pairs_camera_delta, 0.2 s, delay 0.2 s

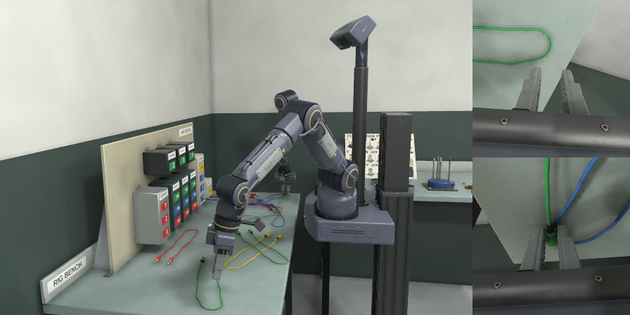R 268 193 2151, 9 86 49, -98 -1 20, 14. L -50 300 1037, -19 97 15, 6 16 -99, 22. Base. Camera 574, -2 -99 -16

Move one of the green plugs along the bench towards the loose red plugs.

R: position x=+1 y=+8 z=+1 rotation rx=+0.1 ry=-0.1 rz=+0.0 grip=-13 | L: position x=+0 y=+0 z=+0 | base forward=+0 left=+0 turn_left=+0.0
